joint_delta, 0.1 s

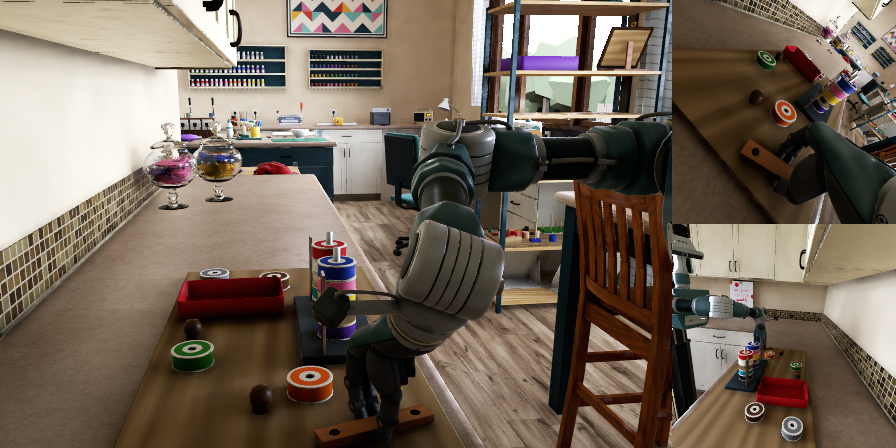R joints 91 -17 -101 78 -106 111 -32, 451 192 27, 0 0 -100, 57 -82 0, 20, tips 15 27 124, 23 62 125, 6 63 125, -10 43 56, -22 42 51. Torso joints 686. Base. Camera 373 745 366, 21 -95 -22, -98 -21 0

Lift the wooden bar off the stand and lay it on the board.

R503501503502503502498501t500499500i500502500m500501500r500499500l501499500
